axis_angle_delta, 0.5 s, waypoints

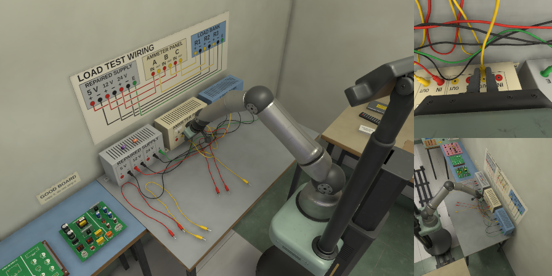R 713 59 863, 50 1 -87, 0 100 1, 11. Base. Camera -112 799 1868, 51 -54 -67, -73 -68 -1

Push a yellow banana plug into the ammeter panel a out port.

position: 0.4 -0.1 -0.3; rotation: -0.90 -0.43 0.08 0.3; gripper: 0.0
base: 0.0 0.0 0.0
